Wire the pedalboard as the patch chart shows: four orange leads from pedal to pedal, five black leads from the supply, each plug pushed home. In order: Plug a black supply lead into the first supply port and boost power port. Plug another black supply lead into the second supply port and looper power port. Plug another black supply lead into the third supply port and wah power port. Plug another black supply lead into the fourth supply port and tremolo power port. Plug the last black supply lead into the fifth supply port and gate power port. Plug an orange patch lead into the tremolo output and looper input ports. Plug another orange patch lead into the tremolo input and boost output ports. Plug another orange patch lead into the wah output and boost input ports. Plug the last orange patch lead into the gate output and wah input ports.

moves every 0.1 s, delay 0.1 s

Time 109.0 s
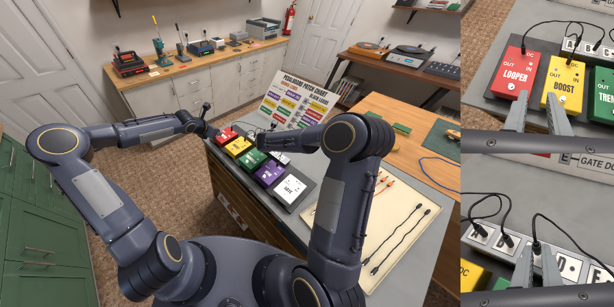C550 R552647393529570565591500459010e562552303 L486628393545571554577500436022e406563308

L501499498
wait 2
R501499499
R502499499 L502499498
hold
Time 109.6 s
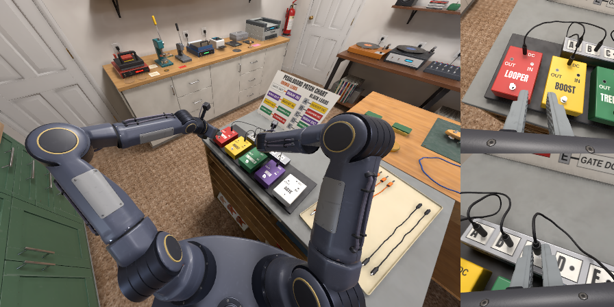C550 R552647392529570565591500459010e562552303 L486627393545571555577500436022e406563309

R502499499
hold
hold
R500502498
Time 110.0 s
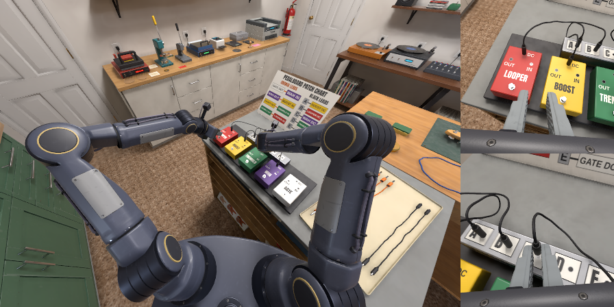C550 R552647393529570565591500459010e562552303 L487627393545571555577500436022e406563309

R500505498
R500506498
R500505499
R500505499 L501499499
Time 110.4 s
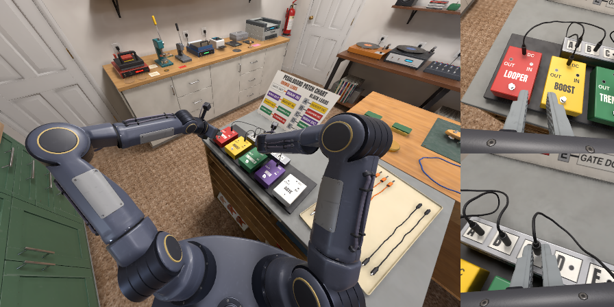C550 R552649392529570565591500459010e561553304 L487627393545571555577500436022e406563308

R500506499
R500509498
R500513498
R500512498
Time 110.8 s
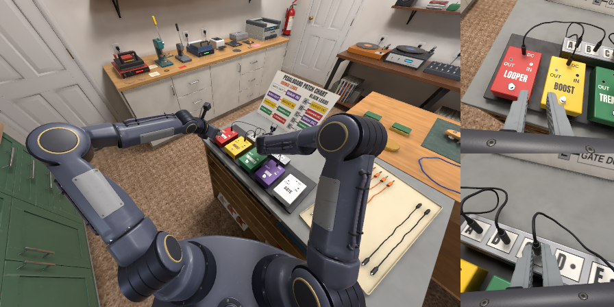C550 R552651393529569566591500459010e560554306 L487627393545571555577500436022e406563309

R500509498498500501500
R500502498
R501499498
R501498498
